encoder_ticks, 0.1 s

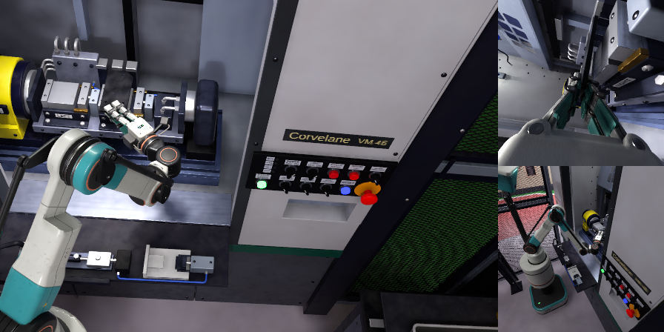R joints 31 41 150 89 76 1, 699 -110 221, 71 71 -2, -2 0 -100, 8. Torso joints 22. Camera -325 -361 1424, 58 -11 -81, 0 -99 13
2396,2517,3756,3062,2908,2059,8,22

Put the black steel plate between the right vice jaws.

2405,2535,3764,3074,2916,2047,0,22
